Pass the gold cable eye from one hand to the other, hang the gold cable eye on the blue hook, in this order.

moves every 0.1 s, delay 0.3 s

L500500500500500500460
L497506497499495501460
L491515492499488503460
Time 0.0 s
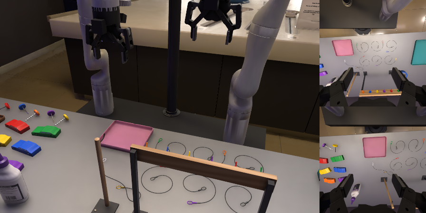C531 R463569436500600500593500464085e435503508 L535551426500600500593500464085e594501469

L485524487499480505500
L480532482498473507460e498500508
L478536481498470509460e495499511
L477537481499469509465e494499509
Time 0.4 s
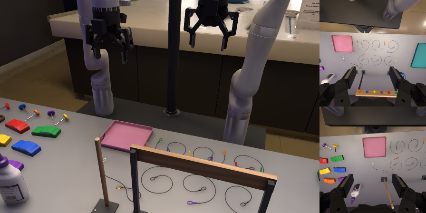C531 R463569436500600500593500463085e435503508 L532558423497600499598503481062e594501469

L477536481500469510500e493499506
L477536481500469511500e492499504
L477536481501470511500e492500502
L477537481502470511500
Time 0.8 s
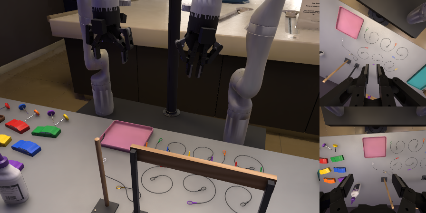C531 R463569436500600500593500463085e435503508 L521574414486599494595515527012e589500473

L477537481503470512500
L476538482504469513500
L475538482505469513500
L475538482505469513500
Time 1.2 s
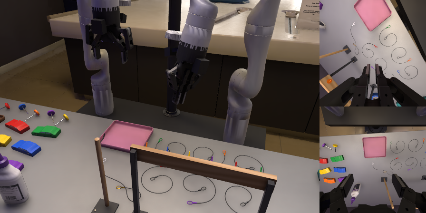C531 R463569436500600500593500463085e435503508 L511591406475596488569526567012e583500472

L475539482506470514500
L475538483507470515500
L476537483508471515500e475505479
L476536484508473514500e479506473
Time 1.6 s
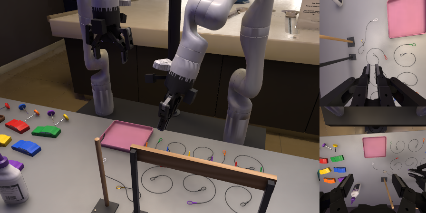C531 R463569436500600500593500463085e435503508 L499608398464592483525527593012e573500466

L478534484509474514500e483508467
L481529487508478513500e490508467
L485525489507482511500e496509466
L486522491506485509500e501509464
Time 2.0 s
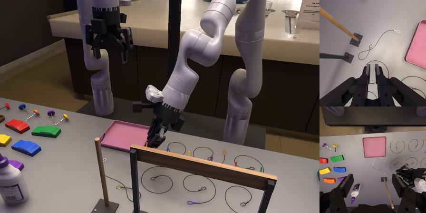C531 R463569436500600500593500463085e435503508 L489624391455586478480514597012e562503455

L487519492504489506500e502510465
L489515494502494504500e502509471
L493507497e502505484
Le503502494
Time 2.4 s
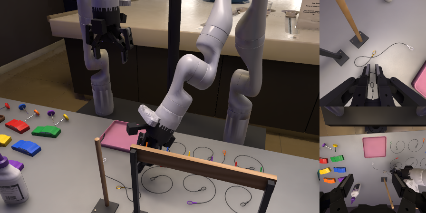C531 R463569436500600500593500463085e435503508 L483635386450583475457502590012e560508440

hold
L500500499
hold
L498501499
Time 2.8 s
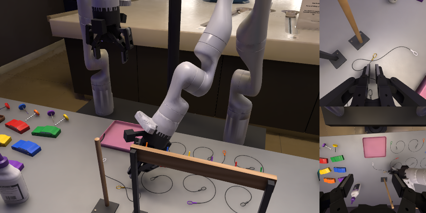C531 R463569436500600500593500463085e435503508 L481636385449582474456500590012e560509436

L491503495
L485506492500499500500
L484508492
L487508494500499500500
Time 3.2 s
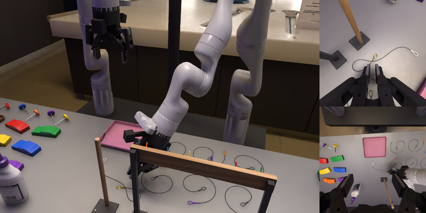C531 R463569436500600500593500463085e435503508 L479637384449582474456500590012e559510434

L492508496
L495508498500499500500
L498507498
L500506500
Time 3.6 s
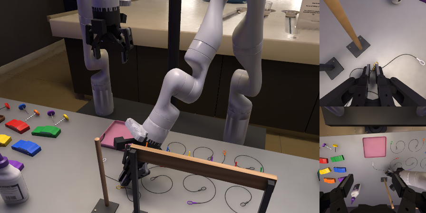C531 R463569436500600500593500463085e435503508 L474641382449582474454500589012e553513431

L501506501
L501505500
L500502500
hold
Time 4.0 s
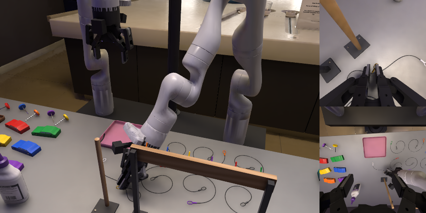C531 R463569436500600500593500463085e435503508 L473644382450582473454500589012e553515427

L500500500
hold
hold
L500501500
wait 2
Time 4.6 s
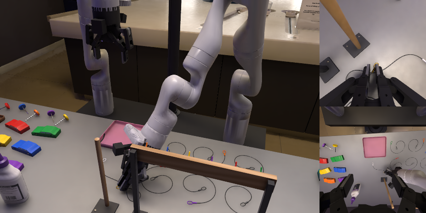C531 R463569436500600500593500463085e435503508 L473644381449582473454500589012e554515426

hold
L500501500500500500488
hold
hold
hold
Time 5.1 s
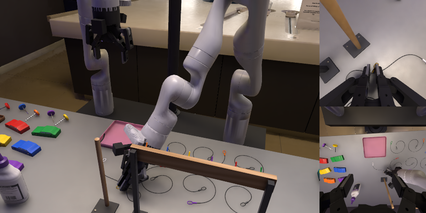C531 R463569436500600500593500463085e435503508 L473644381449582473454500589012e554515425

hold
hold
hold
hold
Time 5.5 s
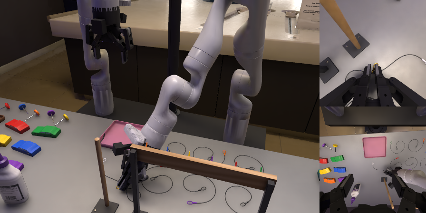C531 R463569436500600500593500463085e435503508 L473644382449582473454500589004e554515425

R502501496498504496460 L504495503
R504502491497510490460 L509488507500500500500
R505502488496514485460 L510478512502502503500
R506503486496517482500 L512475513504503504500
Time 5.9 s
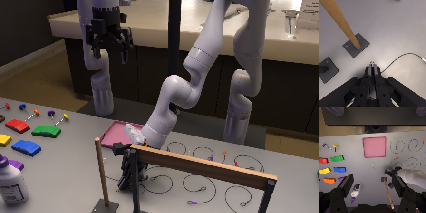C531 R463569436501600500593499463085e435503509 L474644382449582473454500589003e555515426

R507501485497517481460 L511473512504506506500
R506501485498516481460 L509473513504510508500
R507501486498516479472 L509472511504512510500e539497497
R508501486499517478500 L507469512504513511500
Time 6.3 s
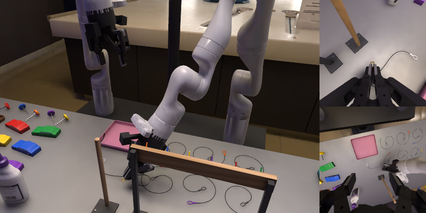C531 R465570430522597492580477444063e431502513 L478635387445580478457495590003e566509432

R508501485501517477500 L506467512503514512500
R508501486502516477500 L507467510502514513500
R507500486503516477500 L506467509502514514500
R508500486504515476500 L506467509502513514500
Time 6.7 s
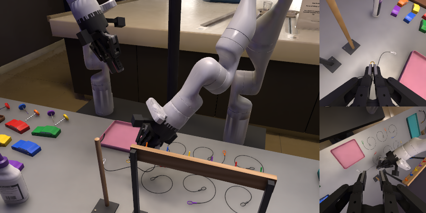C531 R469571424547586482553456427028e428501517 L482622393432572492474486596003e581507434

R508501486505513475500 L506467509501512514500
R509501488506512475500 L506467508500512515500
R509501488507511475500 L506467506500512516500
R509500488508510474500 L507469505500511516500
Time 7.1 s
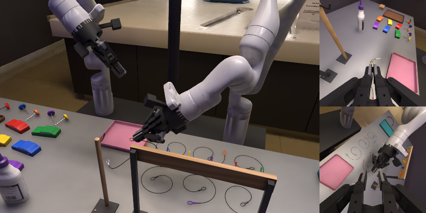C531 R472571418569567473517448416028e426501515 L486608397419558508496482598003e590508433

R508500488509508474500 L507470504500510517500
R508500489509507474500 L508471503499510517500
R509500489509506474500 L509474501499509517500
R509499490510504474500 L510475500499508518500
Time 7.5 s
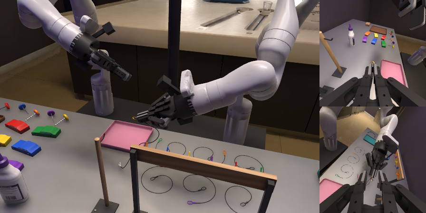C531 R476571413585541467485458410028e423504506 L489594400410539521516484597003e598511428

R509499490510502475500e492516461 L511478499499506517500
R508499492509502477500 L511482498499505516500
R507500494507501481500 L509487497499504513500
R504500495505500486500 L507491497499503510500
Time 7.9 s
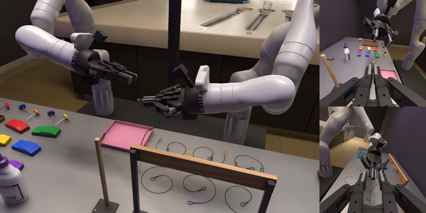C531 R480571408593512464467482408028e418509491 L493582401407517531531493595003e607518419

R502500498503499492500 L504495499500502506500
hold
R501500500500500499500
hold
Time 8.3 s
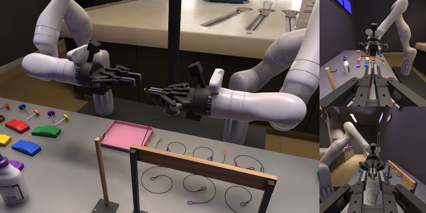C531 R482571405593493463463499407028e416514481 L497577400407501536536500593003e612524412

hold
R500500500
hold
hold
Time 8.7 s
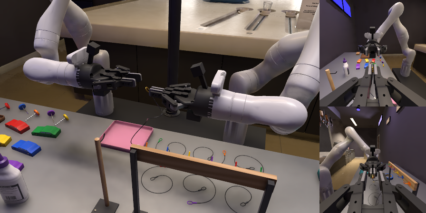C531 R483571405593492464463500407028e416515481 L497577400407500537537500593003e612525412

hold
hold
hold
hold
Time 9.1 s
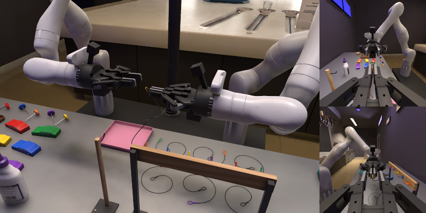C531 R483571405593492464464500407028e416515481 L497577400407500537537500593003e612525412

hold
R501500500
R505500498
R510502497
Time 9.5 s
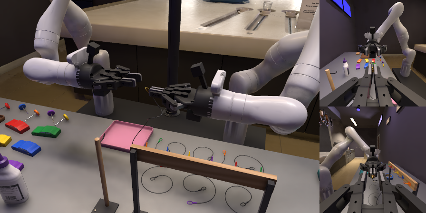C531 R483571405593492464464500407028e416515481 L497577400407500537537500593003e612524412

R513507495
R513511494
R511511496
R507508498
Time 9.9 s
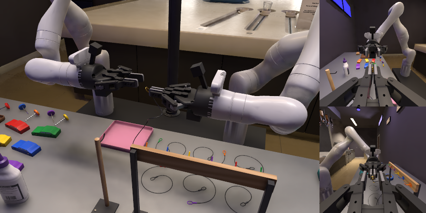C531 R486572404593492464464500407028e417515479 L497577400407500537537500593003e612524412

hold
hold
hold
hold
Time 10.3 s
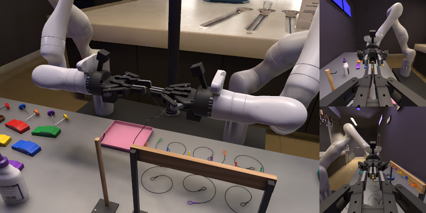C531 R490576402593492464464500407028e418517476 L497577400407500537537500593003e612524412

R500500500500500500480
hold
hold
hold
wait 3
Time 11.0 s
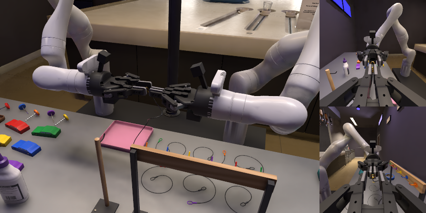C531 R490576402593492464464500407028e418517476 L497577400407500537537500593003e612525412

hold
hold
hold
hold
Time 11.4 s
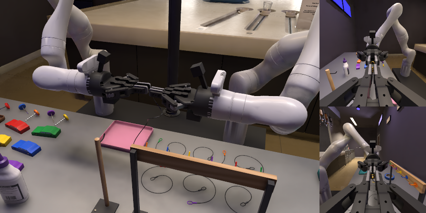C531 R490576402593492464464500407010e418517476 L497577400407500537537500593003e612524412

hold
hold
hold
L500500500500500500518
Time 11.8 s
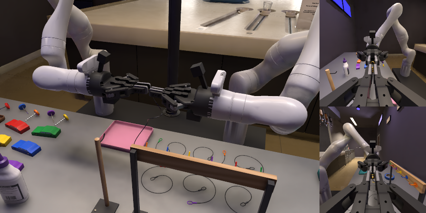C531 R490576402593492464464500407010e418517476 L497577400407500537537500593003e612524412

hold
hold
hold
hold
hold
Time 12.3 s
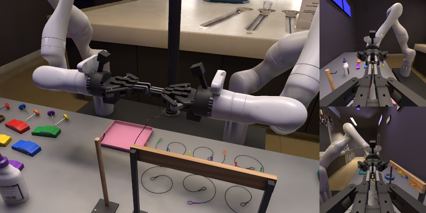C531 R490576402593492464464500407010e418517476 L497577400407500537537500593012e612524412

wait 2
R498500500501503503500 L510500496
R496499500502505506500 L521500492
R498499499503507508500 L533500486499500499500
R499502497505510510500 L539499484499500497500
